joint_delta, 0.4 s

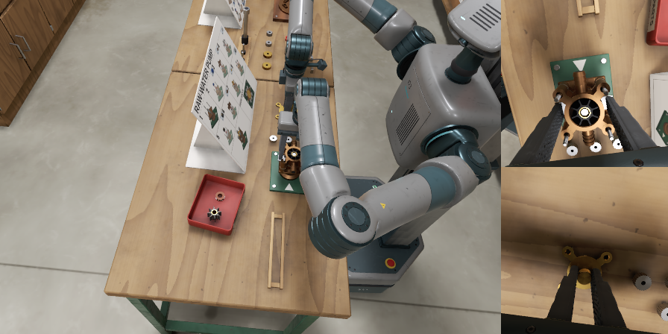R joints 113 36 -110 128 -79 74 90, 464 -144 22, 0 0 -100, 6 100 0, 21. L joints 106 35 -89 124 106 -91 -4, 465 120 96, 0 0 -100, 100 -6 0, 67. Torso joints 571. Base. Camera 633 735 944, -4 -56 -83, -100 -2 6

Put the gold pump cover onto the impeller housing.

R548494529483569528481479 L542498521475552475486500 B500500500
